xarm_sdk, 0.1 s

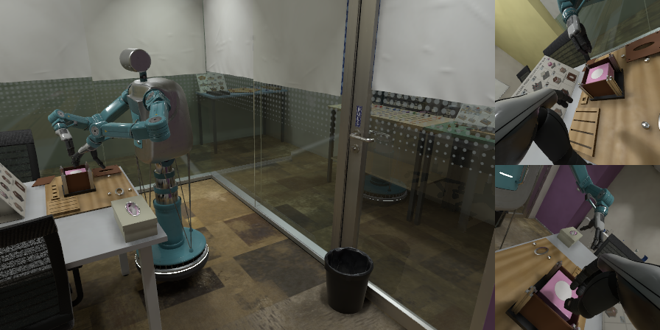R 477 -53 949, -7 13 -99, -6 99 14, 17, tips 15 31 125, 21 63 125, 4 62 125. L 419 251 951, 0 0 -100, -70 71 0, 96, tips 15 29 113, 22 -122 114, 4 -123 115. Base. Camera 530 2005 1517, -45 -82 -34, -87 49 -2
right.set_servo_cartesian([477.2, -53.0, 948.6, 172.1, -3.5, -176.1])
right.set_gripper_position(147)
right.move_thumb(15.3, 30.8, 124.7)
right.move_index(20.8, 62.5, 125.5)
right.move_middle(4.0, 62.2, 125.3)
left.set_servo_cartesian([418.8, 251.4, 950.7, -179.9, 0.0, -135.2])
left.set_gripper_position(850)
left.move_thumb(15.4, 29.2, 112.9)
left.move_index(21.6, -122.0, 113.6)
left.move_middle(3.8, -122.7, 114.8)
base.move(0.0, 0.0, 0.0)

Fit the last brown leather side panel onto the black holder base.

right.set_servo_cartesian([475.5, -48.0, 949.6, 171.0, -3.3, -176.0])
right.move_thumb(15.2, 30.2, 124.7)
right.move_index(20.8, 62.4, 125.5)
right.move_middle(4.0, 62.0, 125.4)
left.set_servo_cartesian([418.9, 251.4, 950.7, -179.9, 0.0, -135.2])
left.move_thumb(15.4, 29.1, 112.9)
left.move_index(21.5, -122.6, 113.7)
